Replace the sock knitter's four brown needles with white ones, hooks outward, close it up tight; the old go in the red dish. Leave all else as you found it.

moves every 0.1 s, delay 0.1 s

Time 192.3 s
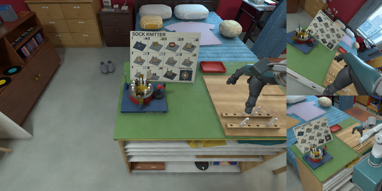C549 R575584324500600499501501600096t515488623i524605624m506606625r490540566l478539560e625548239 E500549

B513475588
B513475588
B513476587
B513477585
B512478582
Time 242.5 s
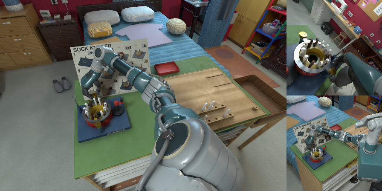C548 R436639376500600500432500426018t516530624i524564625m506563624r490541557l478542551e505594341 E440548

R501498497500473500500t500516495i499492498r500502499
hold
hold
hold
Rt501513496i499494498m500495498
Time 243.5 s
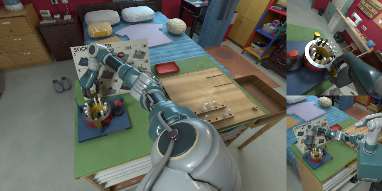C548 R437639376501600500430501429022t514527624i524565625m506564625r490543555l478542551e512597340 E440548

R500499499500557500500t501498500i500503500m500503500
R500499499500557500500m500503500
R500499500500556501500
R500499499501555501500t500499500i500501500m500501500r500498504l500499503
R500499499501555501500t500499500i500501500e509516488
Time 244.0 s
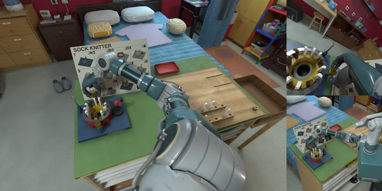C548 R436639376501600499402501518028t515526624i524568625m506569625r490543555l478542551e531604335 E440548

R499498498501553501500r500498507l501498506
R499498499501537501500m500501500r500500504l500499504
R500498499501517500500r500499503l500500503
Rr500500502l500500502
hold
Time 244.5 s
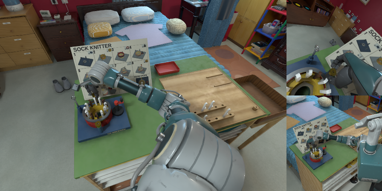C548 R436638376500600500430500571029t515525624i524569625m506569625r490541563l478540557e529609331 E440548

Rr500500502
R500499499t500505500i500496500m501496500r500499503l501499502
hold
Ri500496500m500496500
Rt500499500i500495500m500495500
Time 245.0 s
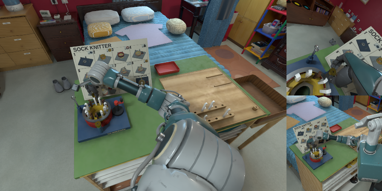C548 R436639376500600500430500571023t515528625i524565625m507566625r490540566l479539560e529609331 E440548

hold
Ri499500500m500495500
R501500498500490500500t500504499i499498499m500499499
R501500498500470500500t501511497i499495498m500497498r500501498l500500498
R501500498500453500500t502516496i499492498m500494497r500500497
R501499498500446500500t502517495i499490497m499492497l501500497e499482513
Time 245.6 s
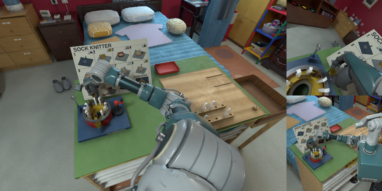C548 R436639376501600500419501558020t515528624i524564625m506563625r490540566l479539559e531607333 E440548

R500499498500445500500t501515496r500500497l501501497
R500499498500444501500i498489497r500500497
R500499498500443501500l500500498
R501499497500443500500r500500497l500500498
R501499498501443500500
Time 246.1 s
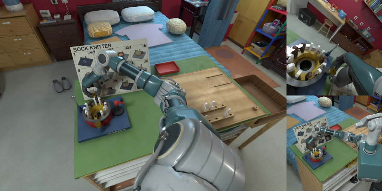C548 R436639376500600500409500459018t515530624i523564625m505562625r491540561l479540555e517598340 E440548

R501500498501443500500i499490497r499500497l500501498
R501499497500451500500t502513496i499491497m501495498r499501497l500501498
R501499497500471500500t501511497i499493498m501496499
Rt502513496i499492497m500496498l500501498
R502499498t502516496i499492498m500495498r500501499
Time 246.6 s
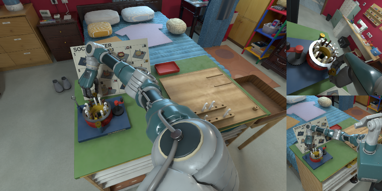C548 R437639376499600499461499408018t515529624i523563625m506561625r490541557l479541552e498589341 E440548

Rt502517495l500501499
Rt502514496i499493498m500495498
Rt501506499i499497499m500498499
R502499498501503499500t500499500i500500499m499500500r500499500
R502500498501519499500t500499500i500501500m500501500l500499500
R501500499500539500500t500498500i500502500m500502500
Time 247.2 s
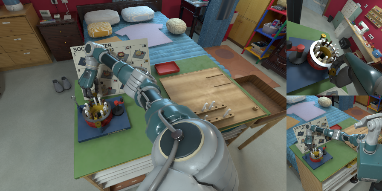C548 R436638376500600500459500409021t514527624i524563625m506562625r490541557l478542551e500590341 E440548

R502500499500553501500t501498500i500503500m500503500
R502499500500557501500t501497500i500504500m500504500
R501498499500558501500t500498500
R500498500500558501500
R499498499500557501500e536511489
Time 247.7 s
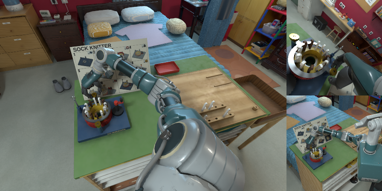C548 R436639376501600500406501466028t514524624i524567625m506567625r490540557l478541551e522599339 E440548

R499498498500555501500i500501500m500501500r500499502l501499503e520519484
R500498498501555501500t501501500m500501500
R500498499501555501500r500501504l501499503e494524482
R500497500501542501500m500501500r500500504
R499498499501521501500l500500502
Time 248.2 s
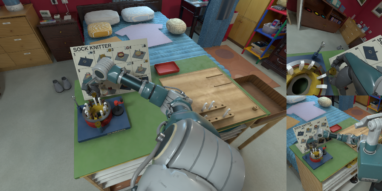C548 R436639376500600499423501564029t515524624i524568625m506568625r490540560l479540554e529610331 E440548

R500499499i500501500r500499503
Rl500500502
R501499498r500500502
Rr500500502l500500502
Rt500501500r500501503l501500503
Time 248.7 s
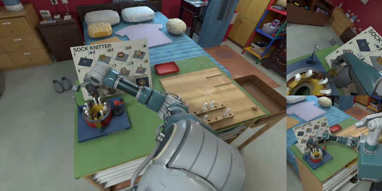C548 R436639376500600500430500571029t515525624i524569625m506569625r490539564l478540557e528611330 E440548

Rt500505500i500496500m500496500
hold
Rt500504500i500496500m500496500
Rt500499500i500496500m500496500
Rt500499500i500496500m500496500
Rt500501500i499500500m501500500
R501500498500485500500t501508498i499498499m500498499r500500499
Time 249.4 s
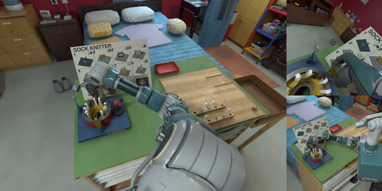C548 R436639376500600500430500571022t515527625i524564626m506564626r490540566l479540559e528611330 E440548

R501500498500463499500t501515496i499495498m500495497r500500497l500500497
R501499499500449500500t502517495i499492498m499491497
R500498500500446500500t500515496m500491497r500500497
R500498499500445501500i499492498m500491497r500500497l501500498e481487512
R500499499500444501500l501501498
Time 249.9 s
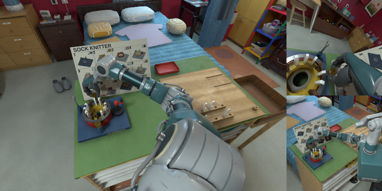C548 R436639376501600500402501520018t516530624i523564625m506564625r490540563l479540557e531603335 E440548

R500499499500443501500r500500497l500501498
R500499498500443500500r500500497l500500498
R500499498500443500500
R500499498500443500500r500501497l500500498
R500498498500456500500
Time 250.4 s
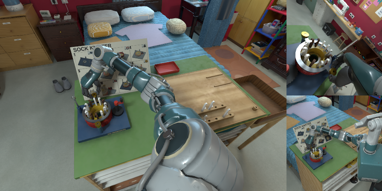C548 R436639376500600500435500424018t516530624i523563625m506564625r491540559l479540553e503593341 E440548

R501498497501477500500
Rt498516495m500493497r499501499l500501499
hold
Rt498510497i500496499m500495498r499501499l500501499
Rr500501499
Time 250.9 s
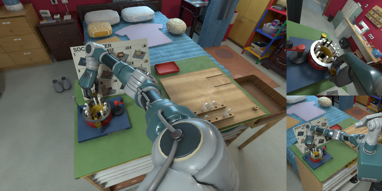C548 R437639376500600500461500408018t515530624i523563625m506564625r490542557l478541552e498590341 E440548

hold
Rt500511497i499497499r500501499
hold
R500499497
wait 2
Rt500509498m500496498
R500499497500504500500t500502500i500499500m500499500
R501499498500522500500t500499500i500501500m500501500
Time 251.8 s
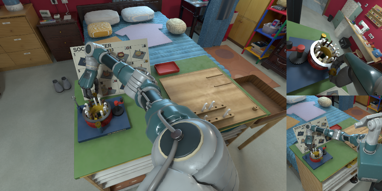C548 R436639376500600500460500408019t515529624i523563625m507564625r490543556l478542551e498590341 E440548

R501499498500542500500t500499500i500502500m500502500
R502499499499554500500t500499499i500503500m500503500
R502499499499557501500t500498500i500503500m500503500
R501499499500557501500t501497500i500503500m500503500
R500499499500557501500t501498500m500503500r500499502l500499501
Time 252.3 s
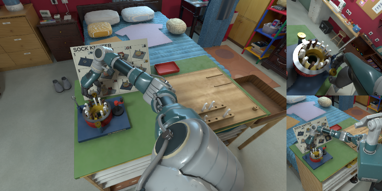C548 R436639376501600500412501452025t514526624i523566625m507566625r490543556l478542551e518599339 E440548

R500498499500556501500i500502500r500499504l500499504
R500499498500554501500l500499503e516520484
R500499498500554500500r500499506l501499505e500527480
R500500498499554500500i500501500l500500503
R500498500500538500500r500500504l500500503
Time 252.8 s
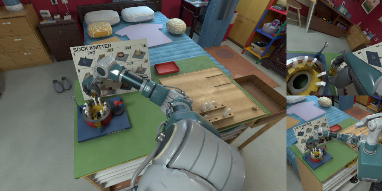C548 R436639376500600500415500552030t515524624i523568625m507569625r490541561l478540556e529610331 E440548

R500500500501517500500r500500502l500500502
R501500500r500500502
hold
Rl501500501
Rr500499501
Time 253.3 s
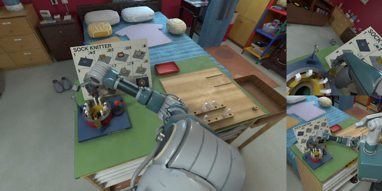C548 R436639376500600500430500571030t515524624i523569625m507569625r490540566l479540559e528612329 E440548

hold
Rl500499501
R500500499
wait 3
Rt500504500i500496500m500495500
hold
Rt500504500m500495500
Rt500504500i500496500m500495500
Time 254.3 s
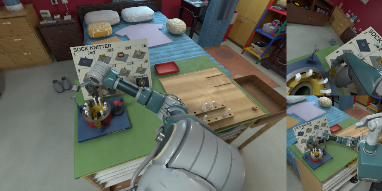C548 R436639376500600500430500571023t515527624i524566625m507565625r490540566l478539560e528612329 E440548

Rt500504500i500496500m500495500
Rt500501500i500501500m500499500
Rt500506498i500498499m499497498r500500499l500500499
Rt501512496i499495498m499495497r500500497l501500497
Rt501515496i499493498m499493497
Rt501514496i499493498m500493497r500500497
R500498499500490500500t501514496i499492498m500492497r500500497l501501497
R500499499500470500500
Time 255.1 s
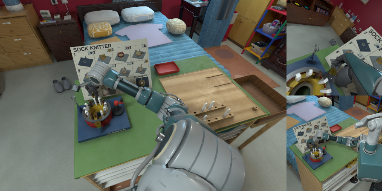C548 R436639376500600500429500571019t515530624i524565625m506563625r490540563l479539557e528611330 E440548

R500499499500452500500r500500497
R501498499500445500500t502515495r500500497l500500498e499481515
R500498499500444500500l500500498
R500499498500443501500r500501497l500500498
R500499498500443501500t501515496l500501498
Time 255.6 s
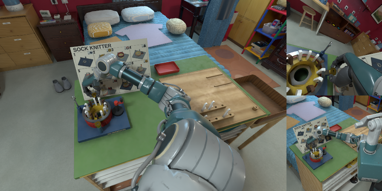C548 R436639376501600500400501496018t516530624i524565625m506562625r490540559l479540553e525602337 E440548

R500499497500443501500
R500499497501443500500
R500499497501443500500i499492498r499501499l500501499
R501498497501453500500
R501498497500473500500
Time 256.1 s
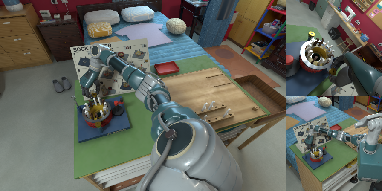C548 R436639376500600500448500415018t516530624i524564625m506562625r490541557l478541551e500591341 E440548

Rt500517495m500494498r500502499
hold
hold
Rt501513496i499494498m500495498
R501499498501505499500t501505499i500498499m500498499
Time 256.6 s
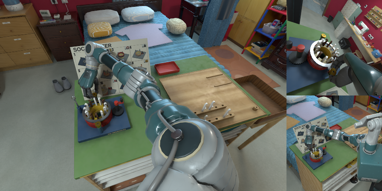C548 R436638376499600499461499408018t515530624i524564625m506562625r490543556l478542551e497589341 E440548

R501499498501523499500t500499500i500501500m500501500r500499500
R501499498501543500500t500499500i500502500
R502499499500554500500t501499500i500503500m500502500
R502499499500557500500t502499500i500503500m500503500
R500499499500558501500t501497500i500503501m500503500
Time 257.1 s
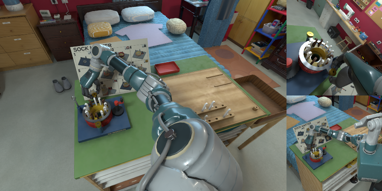C548 R436638376501600500418501443024t515527624i524566625m506565626r490542556l478542551e517599339 E440548

R500500499500557501500i500502500m500503499
R500499499500556501500t500498500i500501500r500500501l500500501
R500499499500555501500i500501500m500502500r500500503l500499501
R500498499501555501500r500499503l500498505e508516487
R499499499501553501500r500499507l500499503
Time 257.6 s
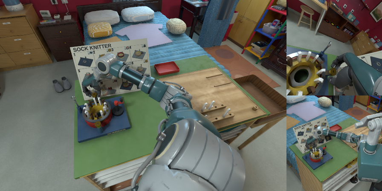C548 R436639376501600499407501536029t515524624i524568625m506569625r490542557l478541552e532605334 E440548

R499499499501537501500r500500504l501499506
R500499499501517500500r500499503
Rr500500502l501499504
Rl500500502
Rr500500502l500500501
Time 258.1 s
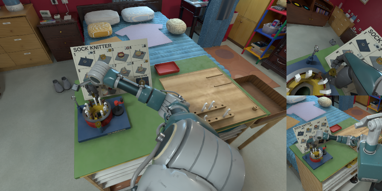C548 R436639376500600500430500571030t515524624i524569625m506569625r490540563l479539558e529610331 E440548

Rt500505500i500495500m500495500r500500502l500500501
hold
Rt500505500i500495500m500495500
Rt499500500i500495500m500495500
Ri500494500m500495500
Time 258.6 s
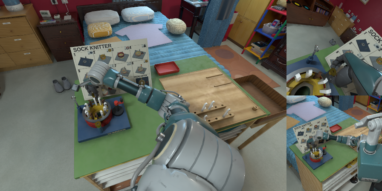C548 R436638376500600500430500571022t515527625i524564626m506564626r490541565l479539560e529610331 E440548

Rt500504499i499498499m500499499
Rt501512497i499497498m500497498r500500499l500500498
Rt502519495i498494498m500495497r500500497l501500497
R501499498500490500500t502519495i499492498m500493497
R500499499500470500500m500492497r500500497l501501497
R500499499500453500500i499491497r500500497
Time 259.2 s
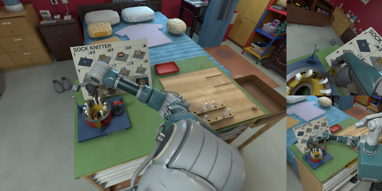C548 R436639376500600500424500564019t516530624i524563626m506563625r490541563l479539557e531607333 E440548

R500499499500446500500m500491497l500500498
R500499499500445500500r500500497l500500498e485486512
R500499498500445500500
R500500498500444501500t500517495r500501497l500501498
R500500498500443501500
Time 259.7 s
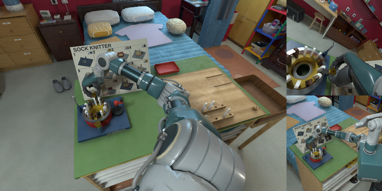C548 R436638376501600500402501478018t516529624i524563625m506563625r490540559l479540554e522600339 E440548

R500500498500443501500
R500500498501443500500r499501498l500501498
R500499498501451500500
R501499497501471499500
R501499497500489499500
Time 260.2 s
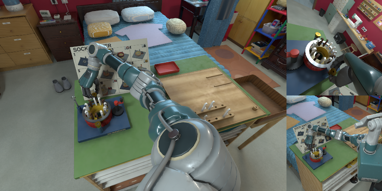C548 R436638376499600500457499410018t516529625i524562625m507563625r490542556l478542551e498589341 E440548

hold
hold
R501499498501501500500t500515495i499494498m499493497r500501500
R500500498501505500500t500506498i499497499m500497499
R500500498501522500500t500499500i500501500m500501500r500499500
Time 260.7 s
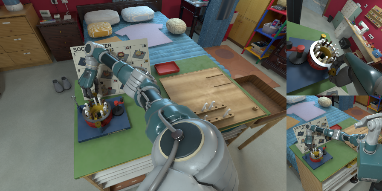C548 R436638376500600499460499408018t515529625i524562625m506563625r490542556l478542551e497589341 E440548

R501500499500542500500r500499500
R502499499500554500500t500499500i500502500m500502500
R502499499499557500500t501499500i500503500m500502500
R500499499500557501500t500496500i500505500m500505500l500500501
R500499499500557501500t500497500i500505500m500505500r500499504l500499501
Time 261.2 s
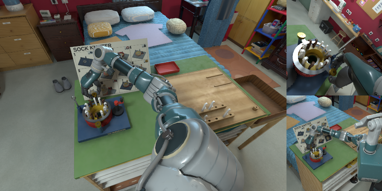C548 R436639376501600500408501461024t515526625i524565625m506566626r490541556l478542551e523600339 E440548

R500499498500556501500t500498500l501498505e531514487
R500499499500555501500m500501500r500499507l500499503e516521483
R499500499500555501500l500499503
R500499499501553500500t500501500r500500504l501498503
R500498499501537500500r500500502
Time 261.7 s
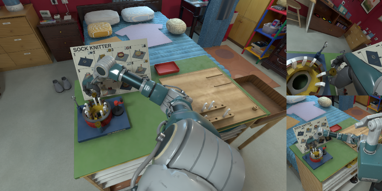C548 R436639376500600499415500553031t515524625i524569625m506570626r490540563l478540555e530608332 E440548

R500499499501517500500r500500502l501499503
Rr500500502
hold
Rl500501501
Rt500505500i499495500m500494500
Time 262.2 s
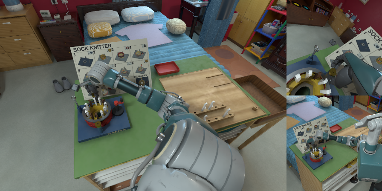C548 R436638376500600500430500571030t515525625i524569625m506570626r490540566l479538559e529610331 E440548

hold
Rt500505500m500494500
Ri500495500m500494500
R501499499500490500500t500501499i501500500m500498499
R501500498500470499500t500507498i500497499m500496498r500500499e509488508
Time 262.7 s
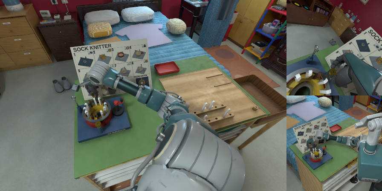C548 R436638376500600500427500568021t515528625i524564626m506564626r490540566l479539559e529610331 E440548

R501500498500453499500t501514495i499495498m499494496r500500497l500500498
R501499499500446500500t501518495i498492498m499491496l501500497
R500499499500445501500t500516495r500500497e486485513
R500499499500444501500r500500497l501501497
R500499498500443501500r500500497
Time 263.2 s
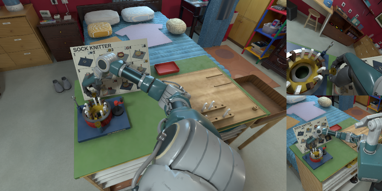C548 R436639376501600500401501488018t517531624i523564625m505564625r490540563l479539556e526602337 E440548

R500499498500443500500r500500497l500500498
R500499498500443500500t499515496r500500497l500500498
R500499498500443500500
R500498498500451500500r500501497l500501498
R500498497501471500500
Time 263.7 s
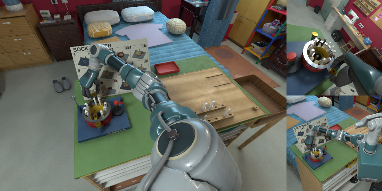C548 R436639376500600499452499412018t516530624i523563625m505563625r490540559l479540553e500591341 E440548

hold
R501499498t499516495r500501499l500501499
Rt499515496i500495498m501493498
Rt499509498i500497499m501495499
Rt500504499i500499499m500498499
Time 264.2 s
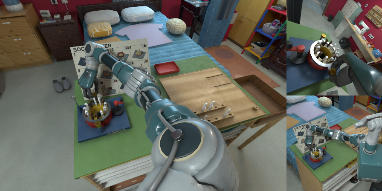C548 R436638376500600500460500408019t515530624i524563625m506564626r490541557l478541551e497589341 E440548

R500499498500502500500t501500500i499500500m499500499r500499500l500499501
R500499498500518500500t501499500i499501500m499501499
R501500498500539500500t500499500i499502501
R502500499500553500500t499499499i500503500m500503500
R502499499499556501500t500497499i500504500m500504500
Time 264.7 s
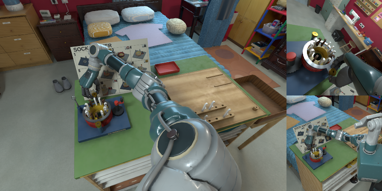C548 R436639376501600500425501434023t515527625i523566626m505565625r491541557l478540552e511596340 E440548

R501498499500557501500t500497500
R500499498500557501500r500500502l501500502
R500499498500556501500r500500504l501499504
R500499499500554501500m501501500r500499504l500499503
R500499499500554500500r500500506e509514489
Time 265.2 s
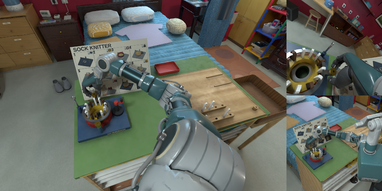C548 R436638376500600500403500523030t515524624i523569625m505569625r491540561l479540555e532603336 E440548

R500499499500555500500i501501500l500500502
R500500498500541501500
R500499499500521501500r499500502
Rl500500502
hold
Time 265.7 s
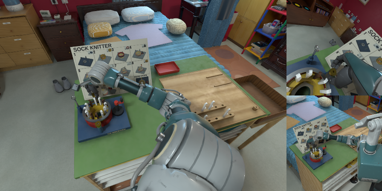C548 R436638376499600500430500572030t515524625i524570625m506569625r490540565l478539558e530608332 E440548

hold
Rt500504500i500496500m500497500l501500501
Rt500506500i500495500m500496500
hold
Rt500505500i500495500m500496500
Rt499500500i500495500m500496501
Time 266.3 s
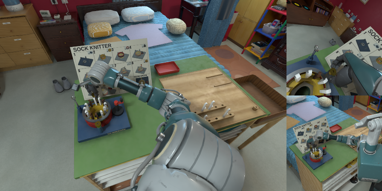C548 R436638376500600500430500571022t515528625i524565625m506566625r490540566l479539559e530608332 E440548

Rt500501499i500499500m500501500
Rt500508498i499498499m500498499r500500499
Rt502516495i499496498m500496497r500500497l500500497
R500499498500493500500t502519494i498492497m500493497
R500499498500474499500t502517495r500500497
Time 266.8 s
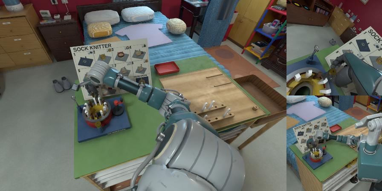C548 R436638376500600500430500571020t515530624i524564625m506565625r490540565l479539559e530608332 E440548

R500499499501455500500m499492497r500500497l501501498
R500499500501447500500l501501498
R500499500500446501500r500500497l501501498e487487511
R500499499500445500500m500493498r500501497l500500498
R500499498500444501500
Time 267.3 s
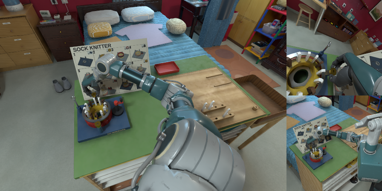C548 R436638376501600500400501501018t516531624i523563625m505564624r490540560l479541554e527600338 E440548

R500499498500443501500t501516495r500501497l500500498
R500499498500443500500
R500500498500443500500
R500499497500448500500r500501499l500501499
R500498497500466499500
